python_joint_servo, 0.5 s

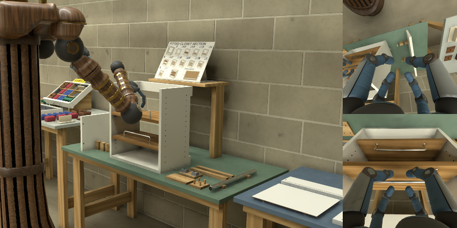R joints 4 42 -62 113 16 -110 8, 614 160 367, 49 11 -87, 41 84 34, 55, tips 0 -37 179, 37 0 179, 0 37 179, -37 0 179. L joints 106 86 -69 131 95 -98 -20, 423 552 559, 20 0 -98, -69 71 -14, 50, tips 0 35 178, 35 0 179, 0 -35 178, -35 0 178. Torso joints 463. Base. Camera -461 -1981 726, 52 84 -16, 85 -53 2
right.servo_j([0.061, 0.730, -1.087, 1.967, 0.282, -1.924, 0.142])
right.gripper.move(0.055)
right.move_thumb(0.000, -0.037, 0.179)
right.move_index(0.037, 0.000, 0.179)
right.move_middle(0.000, 0.037, 0.179)
right.move_ring(-0.037, 0.000, 0.179)
left.servo_j([1.852, 1.497, -1.211, 2.287, 1.663, -1.705, -0.356])
left.gripper.move(0.050)
left.move_thumb(0.000, 0.035, 0.178)
left.move_index(0.035, 0.000, 0.179)
left.move_middle(0.000, -0.035, 0.178)
left.move_ring(-0.035, 0.000, 0.178)
torso.move(0.463)
base.move(0.000, 0.000, 0.000)

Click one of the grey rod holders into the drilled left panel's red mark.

right.servo_j([0.346, 0.573, -1.169, 2.261, 0.240, -1.881, 0.049])
right.move_middle(0.000, 0.038, 0.179)
left.servo_j([1.852, 1.497, -1.209, 2.286, 1.664, -1.706, -0.357])
left.move_ring(-0.034, 0.001, 0.178)
torso.move(0.462)
